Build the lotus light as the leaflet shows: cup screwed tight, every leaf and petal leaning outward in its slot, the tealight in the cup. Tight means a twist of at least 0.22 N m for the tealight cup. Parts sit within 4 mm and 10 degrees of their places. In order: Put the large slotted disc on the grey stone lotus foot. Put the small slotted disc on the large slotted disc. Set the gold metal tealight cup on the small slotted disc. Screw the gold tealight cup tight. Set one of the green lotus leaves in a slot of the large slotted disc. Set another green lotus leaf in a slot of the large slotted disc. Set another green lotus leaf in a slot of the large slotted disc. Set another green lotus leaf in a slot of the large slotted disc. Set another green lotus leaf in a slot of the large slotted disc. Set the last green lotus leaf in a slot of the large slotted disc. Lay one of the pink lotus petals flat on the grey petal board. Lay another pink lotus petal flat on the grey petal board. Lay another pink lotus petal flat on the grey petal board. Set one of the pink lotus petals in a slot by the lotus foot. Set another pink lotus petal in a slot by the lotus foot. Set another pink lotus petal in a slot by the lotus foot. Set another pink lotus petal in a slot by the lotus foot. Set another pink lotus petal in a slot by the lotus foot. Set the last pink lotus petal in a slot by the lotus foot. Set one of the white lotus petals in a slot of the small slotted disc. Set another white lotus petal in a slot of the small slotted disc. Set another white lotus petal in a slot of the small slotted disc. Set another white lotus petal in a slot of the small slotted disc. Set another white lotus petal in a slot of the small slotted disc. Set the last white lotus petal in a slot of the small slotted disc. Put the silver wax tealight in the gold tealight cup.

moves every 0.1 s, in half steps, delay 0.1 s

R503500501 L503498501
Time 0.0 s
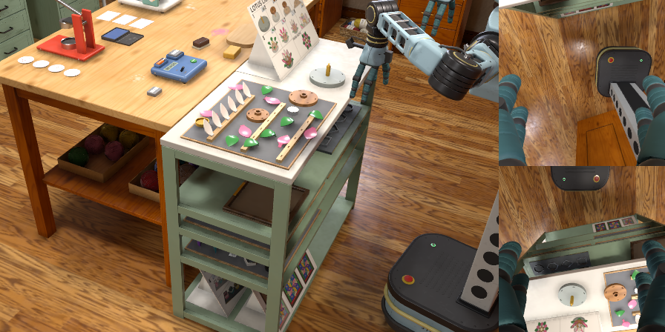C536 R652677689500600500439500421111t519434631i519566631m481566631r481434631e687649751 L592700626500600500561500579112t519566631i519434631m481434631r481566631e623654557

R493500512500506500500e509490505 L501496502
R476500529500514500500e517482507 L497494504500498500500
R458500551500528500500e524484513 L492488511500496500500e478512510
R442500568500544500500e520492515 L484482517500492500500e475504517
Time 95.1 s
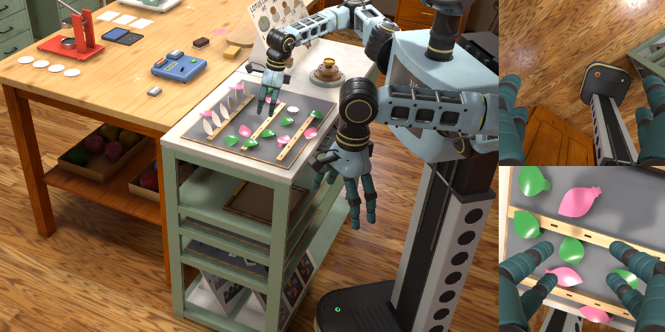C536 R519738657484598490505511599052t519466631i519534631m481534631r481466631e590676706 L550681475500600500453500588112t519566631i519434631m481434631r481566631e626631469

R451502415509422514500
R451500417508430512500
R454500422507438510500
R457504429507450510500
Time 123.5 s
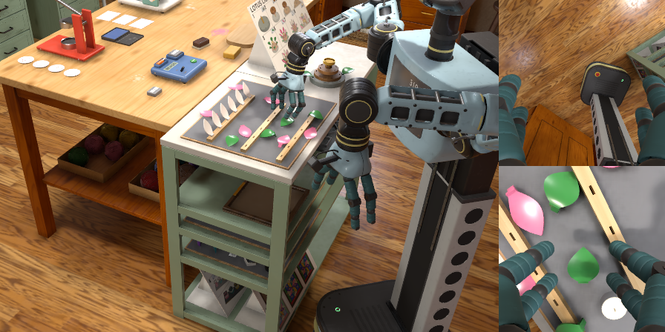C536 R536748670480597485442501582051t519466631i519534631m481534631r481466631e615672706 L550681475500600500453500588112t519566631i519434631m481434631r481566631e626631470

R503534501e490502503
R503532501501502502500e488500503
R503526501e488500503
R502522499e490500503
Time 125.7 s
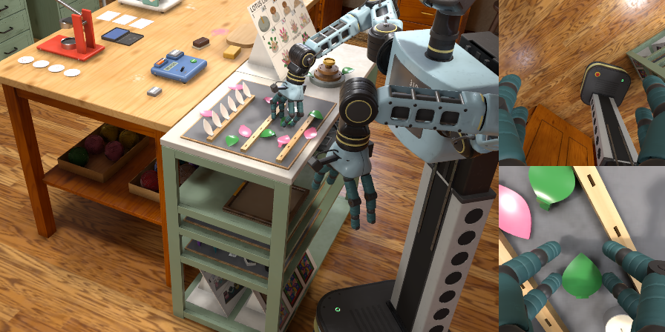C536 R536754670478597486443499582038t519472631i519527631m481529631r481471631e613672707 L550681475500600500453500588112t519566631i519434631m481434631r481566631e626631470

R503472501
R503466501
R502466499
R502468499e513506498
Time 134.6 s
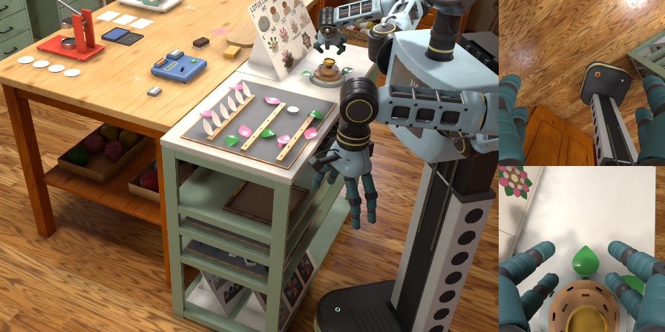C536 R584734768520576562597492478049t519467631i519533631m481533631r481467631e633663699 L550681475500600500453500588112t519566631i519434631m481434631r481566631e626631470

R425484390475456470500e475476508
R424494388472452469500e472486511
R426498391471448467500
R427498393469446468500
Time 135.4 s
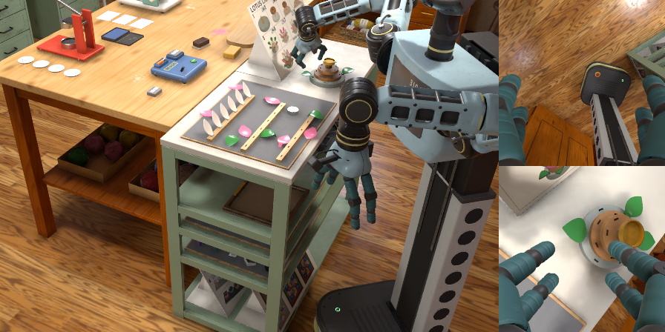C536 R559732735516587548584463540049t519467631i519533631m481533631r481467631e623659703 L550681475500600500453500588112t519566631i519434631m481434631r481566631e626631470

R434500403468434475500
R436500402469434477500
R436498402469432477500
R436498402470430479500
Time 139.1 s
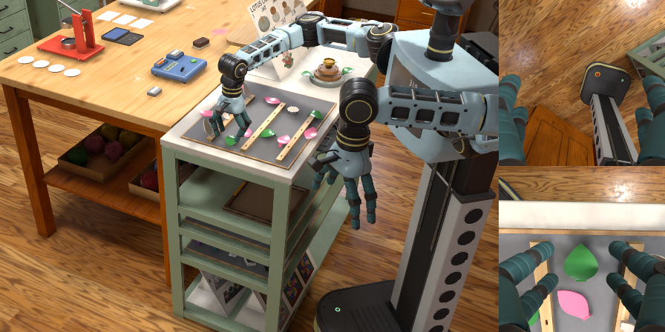C536 R492751640497600494409500542051t519466631i519533631m481534631r481467631e555684688 L550681475500600500453500588112t519566631i519434631m481434631r481566631e626631469

R503532501
R503520501
hold
hold
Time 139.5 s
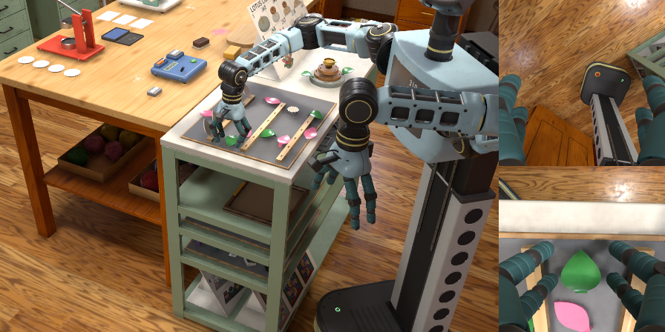C536 R492756640496600494409499542051t519466631i519533631m481534631r481467631e555685688 L550681475500600500453500588112t519566631i519434631m481434631r481566631e626631469

Rt500505500i500495500m500495500r500505500
hold
Rm500495500
Ri500497500r500503500
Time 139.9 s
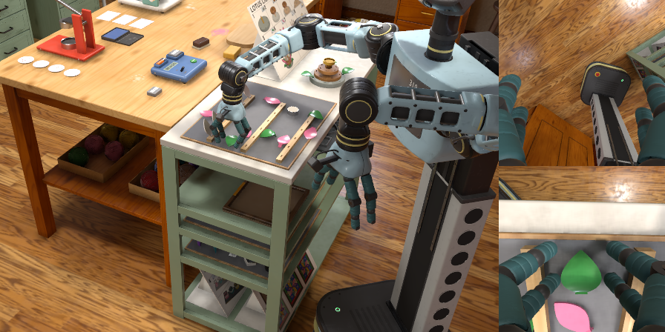C536 R492756640496600494409499542043t519470631i519530631m481530631r481470631e555685688 L550681475500600500453500588112t519566631i519434631m481434631r481566631e626631469

Rt500505500i500492499m500492499r500508499
Rt500501500i500498500m500497500r500502500
Rt500504499i500494499m500492498r500507499
Rt500499501i500503501m500499500r500500501
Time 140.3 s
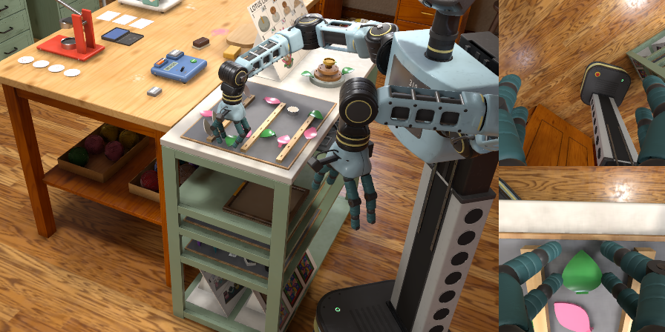C536 R492756640496600494409499542035t519473631i519525630m481528631r481472631e555685688 L550681475500600500453500588112t519566631i519434631m481434631r481566631e626631469

Rt500499501
hold
Rr500502500
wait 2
R502494499r500503499
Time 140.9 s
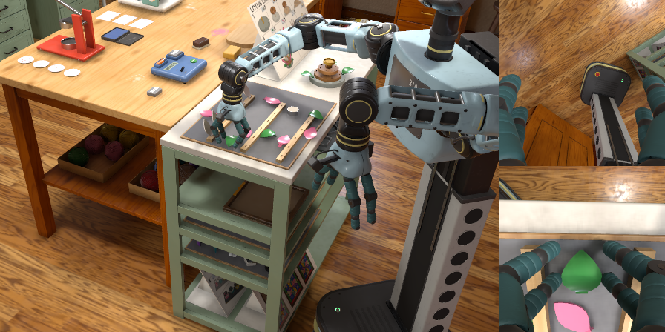C536 R492756640496600494409499542039t519472632i519528631m481528631r481471632e555685688 L550681475500600500453500588112t519566631i519434631m481434631r481566631e626631469

R502490499498500501500
R502482499m500498500
R503476501
R503470501
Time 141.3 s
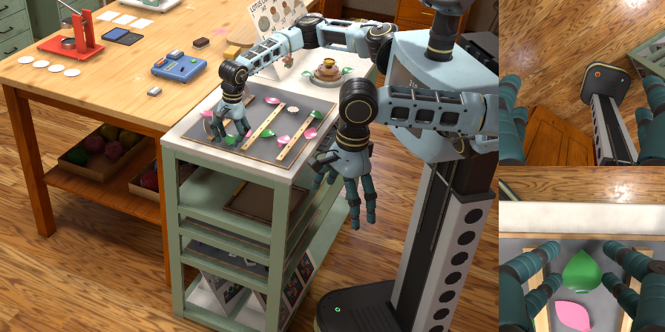C536 R492753640496600493409499542039t519472632i519528631m481529631r481472631e555685688 L550681475500600500453500588112t519566631i519434631m481434631r481566631e626631469

R503464501
R503464501
R503470501m500497499
R502480499r500503499
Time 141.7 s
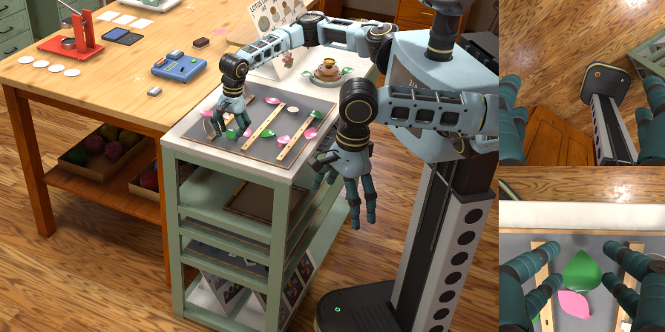C536 R493748640496600493409499542039t519472632i519528631m481529631r481472631e556683689 L550681475500600500453500588112t519566631i519434631m481434631r481566631e626631469

hold
Rm500497500
hold
Rm500496500
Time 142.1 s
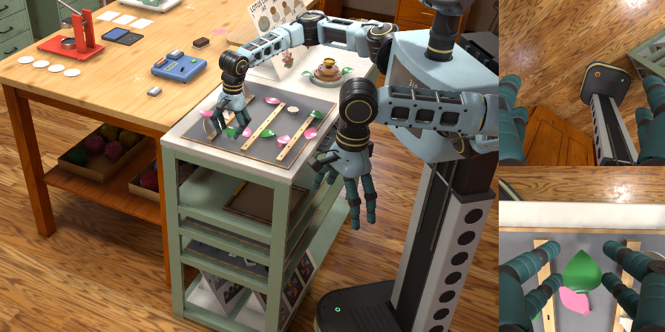C536 R493747639496600493409499542039t519472632i519528631m481529631r481472631e556683689 L550681475500600500453500588112t519566631i519434631m481434631r481566631e626631469

hold
R507494510m500496499r500503500
R517484527503504501500
R530480554504512503500
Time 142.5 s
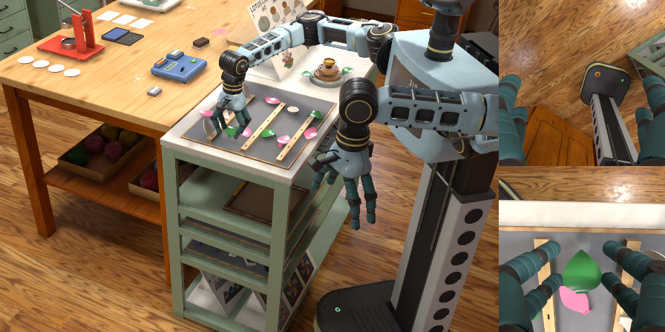C536 R493746641496600493409499542039t519472632i519528631m481528631r481472631e557682690 L549681475500600500453500588112t519566631i519434631m481434631r481566631e626631469

R546482582506522504500
R557488606506532504500
R567494621507538505500
R570496628507544505500
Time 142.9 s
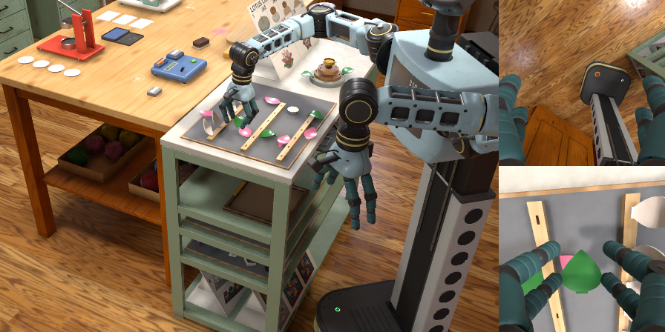C536 R501744656493600497417495555039t519472632i519528631m481528631r481472631e569678699 L550681475500600500453500588112t519566631i519434631m481434631r481566631e626631469

R570496628508550507500
R571494626509554509500r500504499
R569494622510556511500
R569496622508556512500r500505499e603462520
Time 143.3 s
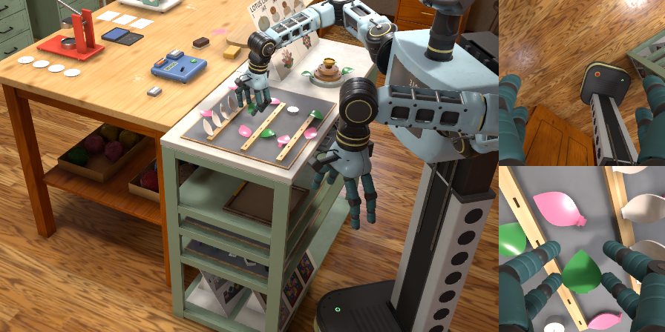C536 R512744676487599505436488576039t519472632i519528631m481528631r481472631e586670706 L550681475500600500453500588112t519566631i519434631m481434631r481566631e626631469

R567496621507558514500e598462511
R566496619506558517500e595466503
R567496617506560517500e590464497
R566496615505560520500e587468492
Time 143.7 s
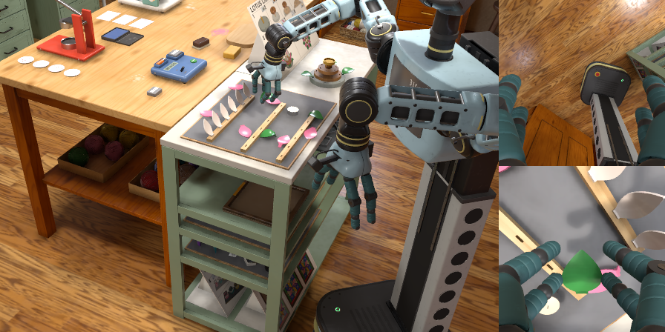C536 R523743696482597513465481592039t519472632i519528631m481528631r481472631e603664707 L550681475500600500453500588112t519566631i519434631m481434631r481566631e626631469

R566496615505560520500e585472488
R564496616504560522500r500505500
R565496617502558523500m500496500
R565496617501558526500m500496500
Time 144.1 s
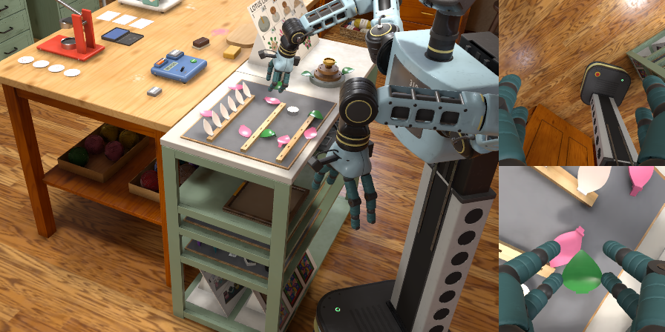C536 R533743715476595522500477597039t519472632i519528631m481528631r481472631e616659705 L550681475500600500453500588112t519566631i519434631m481434631r481566631e626631470

R568496618501556526500m500495499e566492480
R568496618501556526500e566500480
R569496620500554527500r500504499
R569496622498552528500
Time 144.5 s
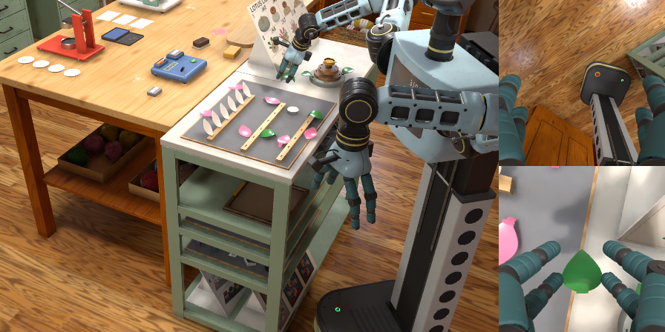C536 R543742734471591530533480592039t519472632i519528631m481528631r481472632e626659701 L550681475500600500453500588112t519566631i519434631m481434631r481566631e626631470

R570496624499550529500
R570496624498546528500e540522485
R568496623500544527500
R566496619498538523500
